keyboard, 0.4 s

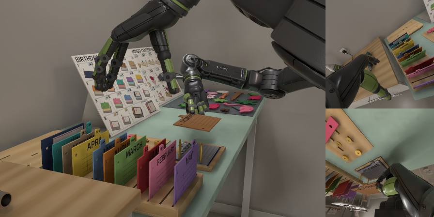R 97 250 1004, -4 12 -99, 19 98 11, 0, tips 15 41 123, 17 52 125, 7 45 63, -10 43 56, -22 42 51. L -38 91 559, 0 100 0, 96 0 -29, 96, tips 15 12 123, 21 -106 124, 4 -106 125, -13 -107 122, -28 -104 102. Base. Camera 331, 0 23 97, 100 -2 0

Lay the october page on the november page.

R> f11 w1
